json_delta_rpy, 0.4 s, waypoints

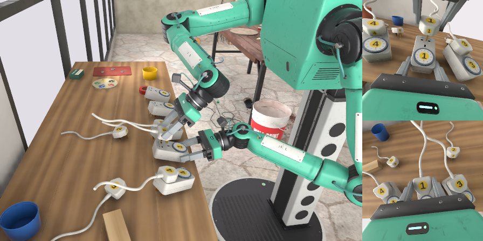R 544 140 116, 68 2 -73, 3 -100 -1, 49. L 486 139 26, 98 4 -22, 4 -100 0, 59. Base. Camera 633 829 572, -17 -84 -52, -98 17 5

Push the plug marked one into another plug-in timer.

{"right": {"position": {"x": -8.3, "y": -0.6, "z": -4.9}, "rotation": {"roll": -0.5, "pitch": 0.6, "yaw": 1.0}, "grip": 0.35}, "left": {"position": {"x": -0.1, "y": -0.1, "z": 0.1}, "rotation": {"roll": -0.1, "pitch": -0.1, "yaw": 0.0}, "grip": 0.45}}
